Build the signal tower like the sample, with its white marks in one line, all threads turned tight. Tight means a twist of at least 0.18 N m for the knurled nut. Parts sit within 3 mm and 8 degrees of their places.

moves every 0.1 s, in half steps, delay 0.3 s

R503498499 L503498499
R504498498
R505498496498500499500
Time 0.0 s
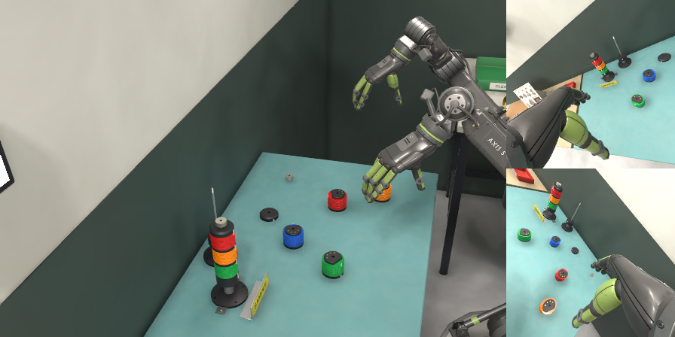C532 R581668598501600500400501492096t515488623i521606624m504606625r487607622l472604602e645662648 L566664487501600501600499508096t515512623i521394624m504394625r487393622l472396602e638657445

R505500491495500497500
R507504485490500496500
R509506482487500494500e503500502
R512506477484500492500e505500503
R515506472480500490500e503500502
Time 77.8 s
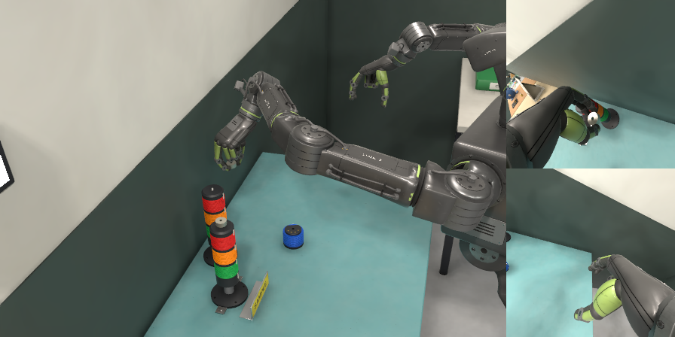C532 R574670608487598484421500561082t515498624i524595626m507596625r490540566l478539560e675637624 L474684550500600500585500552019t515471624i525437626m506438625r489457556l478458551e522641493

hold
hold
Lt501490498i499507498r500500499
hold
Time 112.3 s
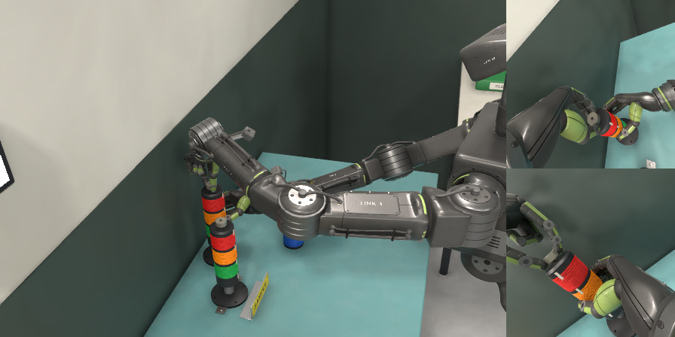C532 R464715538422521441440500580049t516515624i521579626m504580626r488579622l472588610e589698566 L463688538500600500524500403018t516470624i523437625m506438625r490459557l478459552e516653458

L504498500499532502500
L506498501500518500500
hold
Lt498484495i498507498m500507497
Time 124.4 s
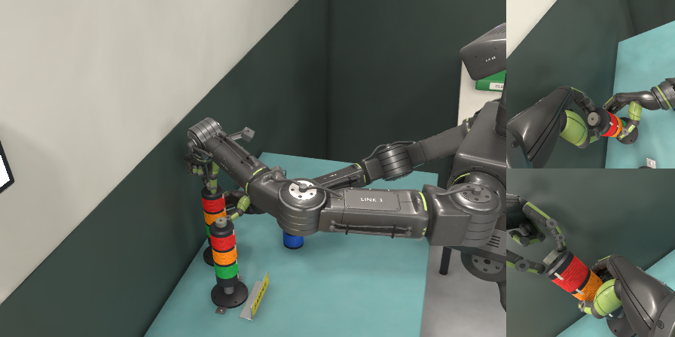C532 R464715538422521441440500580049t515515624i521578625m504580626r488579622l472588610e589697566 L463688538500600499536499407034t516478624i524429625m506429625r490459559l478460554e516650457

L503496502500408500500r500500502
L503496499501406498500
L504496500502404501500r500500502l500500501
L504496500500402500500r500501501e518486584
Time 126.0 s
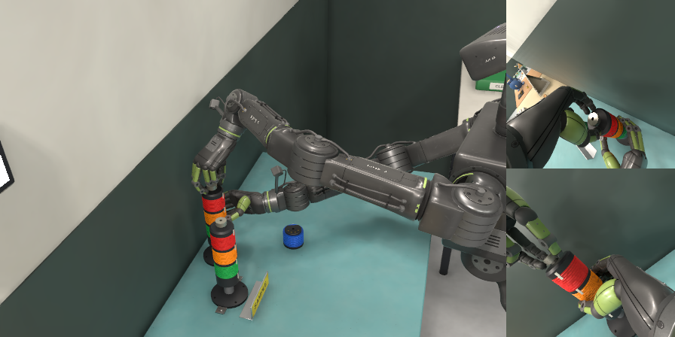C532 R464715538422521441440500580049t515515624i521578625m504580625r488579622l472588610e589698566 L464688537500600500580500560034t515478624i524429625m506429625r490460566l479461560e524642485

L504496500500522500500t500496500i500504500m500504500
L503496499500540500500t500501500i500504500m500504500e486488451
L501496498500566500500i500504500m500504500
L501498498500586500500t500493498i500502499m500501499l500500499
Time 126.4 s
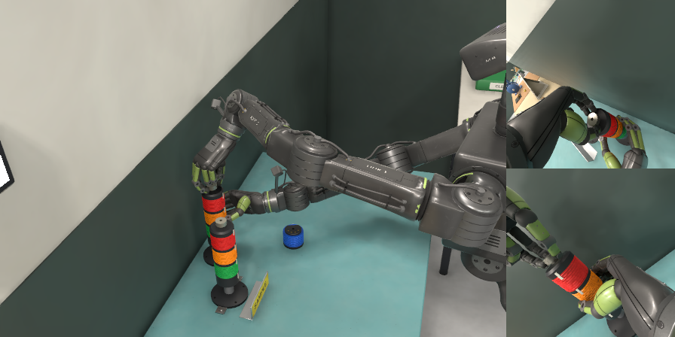C532 R464715538422521441440500580049t515515624i521578625m504580625r488579622l472588610e589697566 L463688537501600500584500555025t515473624i524433625m506433625r490460566l479461560e523642484

L503498499500594500500t501481495i499506498m500505498r500500498l500500498
L503498502500594500500t502470490i498511496m500510495r500500497l501500497e486510423
L502498501500594500500t502473490i498512496m499511495
L502498501500596500500i498513496m499512495r500500497l501499497
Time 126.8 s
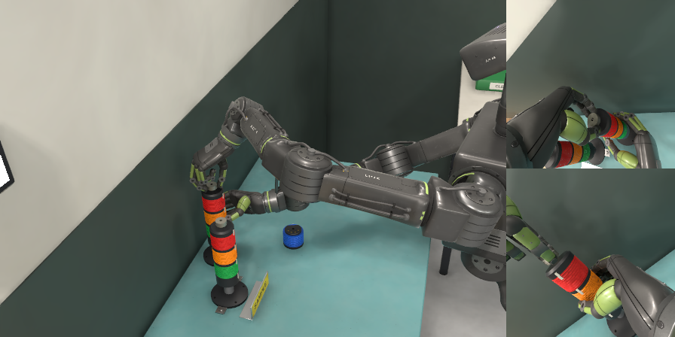C532 R464715538422521441440500580049t515515624i521578625m504580625r488579622l472588610e589698566 L463688537501600500600499505021t516473624i524437625m506437624r490460566l479461559e519640469

L501498503501592498500t501475491r500500497
L501498503501588498500t500477492l500500498
L501498503502588501500t500477492i498512496m501510496r500500497l500500498
L502498501502588501500t500479493i499510497m501509497l500500498
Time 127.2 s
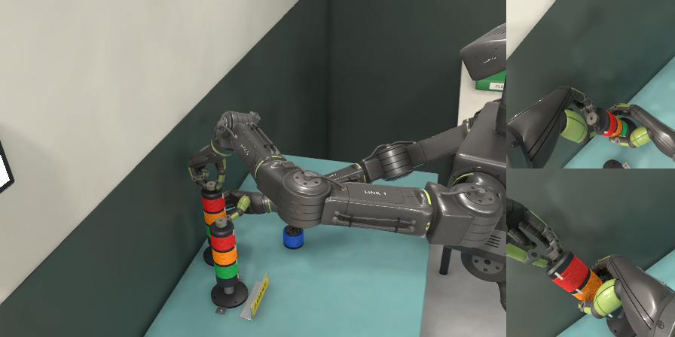C532 R464715538422521441440500580049t515515624i521579625m504580625r488579622l472588610e588697566 L463688538500600499579499439017t517469624i524437625m505437624r491460562l479461556e516644455

L503498502501574498500t499481493i499509497m500508497r500499497l500499498
L505498503501554498500t499482494i499508497m500507497l500499498
L503498502500542500500t499484495i498507498r499499498
L504498500500538500500r499499499l500499499
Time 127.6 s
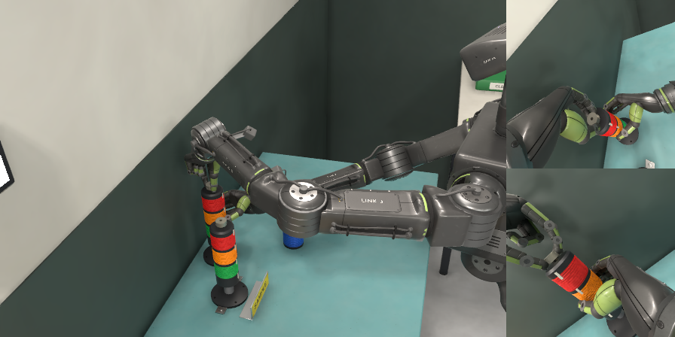C532 R464715538422521441440500580049t516515624i521579625m504580625r488579622l472588610e589697566 L463688538500600499527500404018t517470624i524437625m506437624r491460559l479460553e516651456

L504498500500536500500l500499499
L506498501500530500500i499509497r500498499
Lt499483494
hold
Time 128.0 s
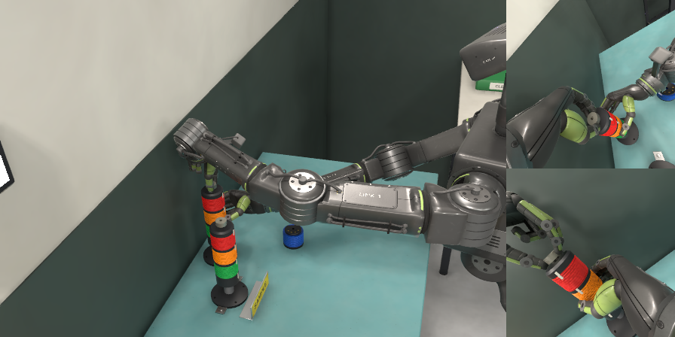C532 R464715538422521441440500580049t516515624i521579625m504580625r488579622l472588610e589697566 L463688538500600500496500400018t516470624i523436625m506437624r490459557l479459552e517651467

hold
Lt499485496i498507498m500506498
L506498501500494500500t500494499i499503499m500502499
L506498501500478500500t500501500i500499500m500499500
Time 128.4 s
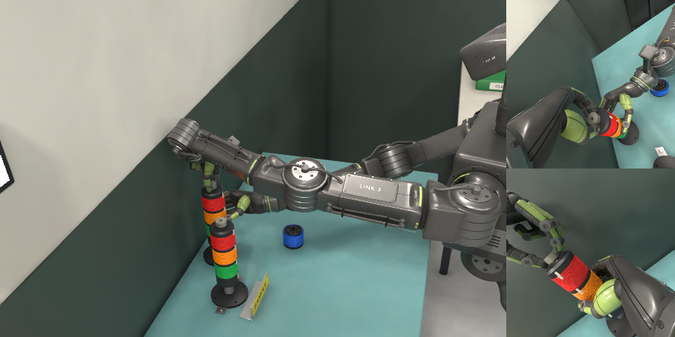C532 R464715538422521441440500580049t516515624i521579625m504580625r488579622l472588610e589698566 L463688538500600500486500401018t516470624i524437625m506438624r490458556l478458551e519650475

L506498499500462500500t500502500i501497500m500497500e483506433
L504498498500442500500t501504500i500495500m500495500
L504498498500426500500t500505500i500493501m500493501r500502503l500502502
L506498501502418501500t500505500i500495501r500502506l500502505
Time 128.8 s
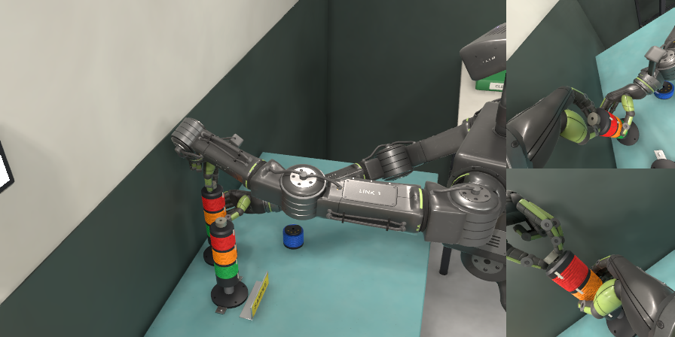C532 R464715538422521441440500580049t516515624i521579625m504580625r488579622l472588610e589698566 L463688538500600500497500400021t515472624i524436625m507437624r490458556l478458551e517651470

L506496501502416501500t499503500i500497500r500502506l500501504e502474466
L504496500503416499500t500501500r500500503l500500503
L503498499501412498500m500499500r500500502l500500502
L504498500500408500500r500500502e507468535
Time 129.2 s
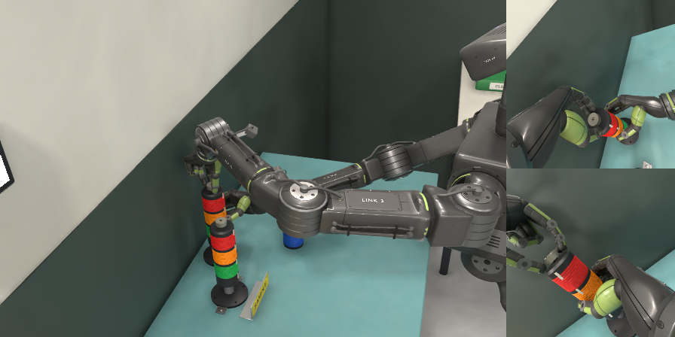C532 R464715538422521441440500580049t516515624i521579625m504580625r488579622l472588610e589698566 L463688538500600499550500413033t515478624i524429626m507430625r490460560l478460554e516649455

L504496500500404500500l500500502
L504496500502404501500r500500502
L504498500500404500500r500500502l501500502e516488585
L504498500500404500500r500500502
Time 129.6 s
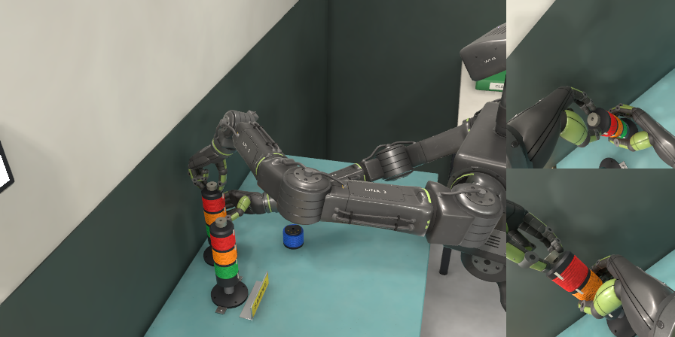C532 R464715538422521441440500580049t516515624i521578625m504580625r488579622l472588610e589698566 L463688537500600500593500462034t515478624i524429625m507429625r490460563l478460557e517642456

L504496500500404500500
L507500500498416499500l500501501
L509500501498450499500
hold
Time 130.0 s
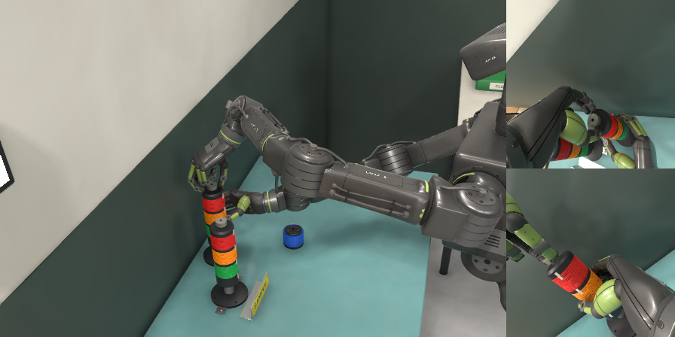C532 R464715538422521441440500580049t516515624i521578625m504580625r488579622l472588610e589698566 L463688537500600501595500532034t515478624i524429625m507429625r490460566l479460559e520639472

hold
L504498498500500500500
hold
Lt500495500i500504500m500505500
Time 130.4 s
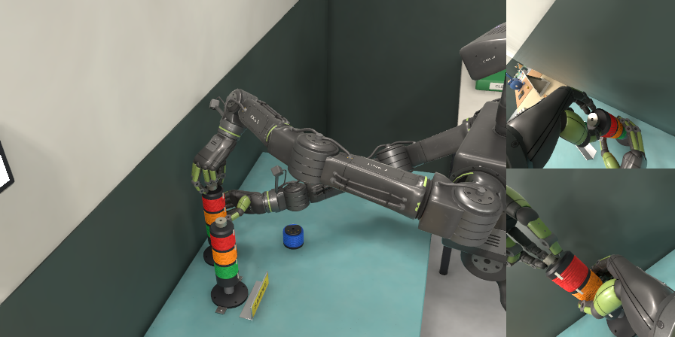C532 R464715538422521441440500580049t516515624i521578625m504580625r488579622l472588610e589698566 L463688537500600500580500560034t515478624i524429625m507429625r490460566l478461560e524642486

L504496500500502500500
L504496500500504500500i500504500
L503496499500504500500t500496500i500504500m500505500
L503496499500508500500t500496500i500504500
L503496499500524500500t500501500i500504500
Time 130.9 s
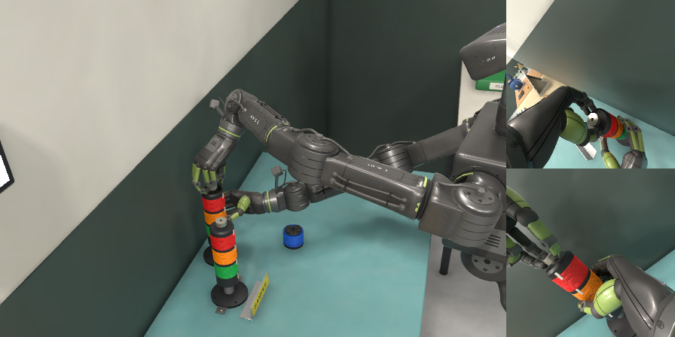C532 R464715538422521441440500580049t516515624i521578625m504580625r488579622l472588610e589697566 L463688537500600500580500559028t515475624i524432625m507432625r490460566l478461560e524642486

L504498498500544500500t500496499i499500500m500501500e482486449
L503498499500568500500t501486496i499504499m499505498r500500498l501499498
L503498499501586498500t501477493i498508497m499508496r500500497
L501498498501594498500t502474491i498512496m499511495l501499497
